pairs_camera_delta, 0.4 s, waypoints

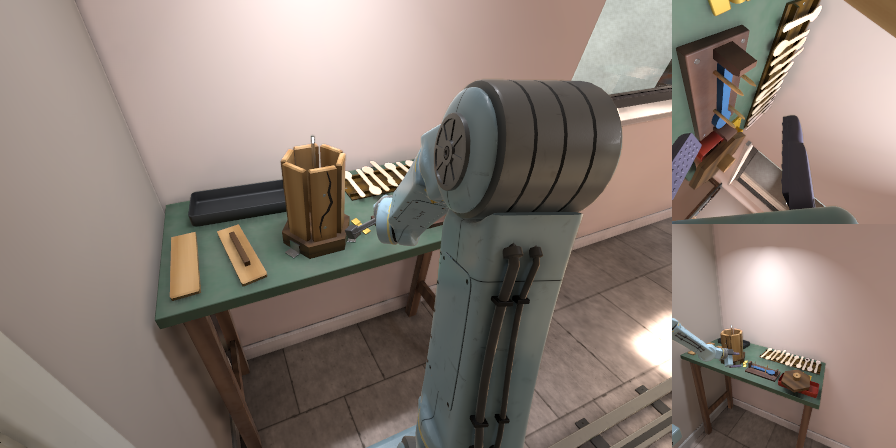R 113 -46 744, -1 -22 98, -69 -71 -16, 72. Base. Head -21 38. Camera 1593, 0 -79 -61

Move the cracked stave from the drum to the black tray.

position x=-101 y=+20 z=-41 rotation rx=+14.0 ry=-1.1 rz=-34.4 | base forward=+0 left=+0 turn_left=+0.0 | head pan=+0.1 tilt=+0.0
